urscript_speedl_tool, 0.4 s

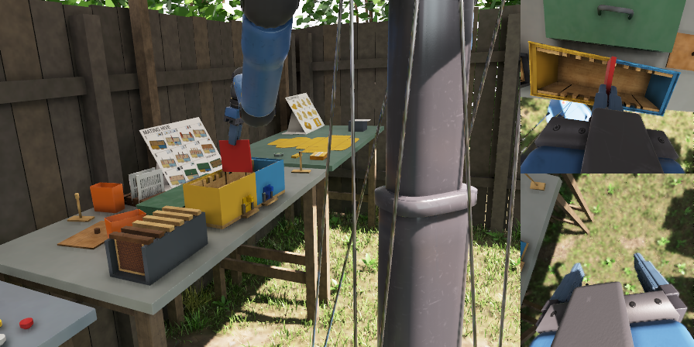R 519 201 1430, 0 85 53, 100 0 1, 94. L -109 257 1478, -22 97 13, 51 0 86, 7. Base. Camera 505, -1 25 97, 100 6 0

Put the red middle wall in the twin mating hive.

speedl(in_tool([0.000, 0.000, 0.000, 0.00, 0.00, 0.00]), a=5) # right
rq_move(0) # right
speedl(in_tool([-0.028, -0.001, 0.033, 0.00, 0.13, 0.00]), a=5) # left
rq_move(255) # left
set_base([0.000, 0.000, 0.000])
